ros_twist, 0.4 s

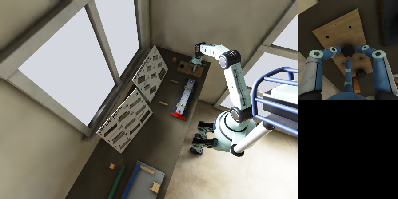R 397 -407 60, -1 1 -100, 78 63 -1, 43, tips 0 -30 147, 25 15 146, -25 15 146. Base. Camera 343 646 1238, 23 -42 -88, -90 -43 -3

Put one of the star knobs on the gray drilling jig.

twist: {linear: {x: 0.000, y: 0.000, z: -0.035}, angular: {x: 0.00, y: 0.00, z: 0.00}}
gripper: {position: 0.043}
thumb: {thumb_x: 0.000, thumb_y: 0.000, thumb_z: 0.000}
index: {index_x: 0.000, index_y: 0.000, index_z: 0.000}
middle: {middle_x: 0.000, middle_y: 0.000, middle_z: 0.000}
cmd_vel: {linear: {x: 0.000, y: 0.000}, angular: {z: 0.000}}
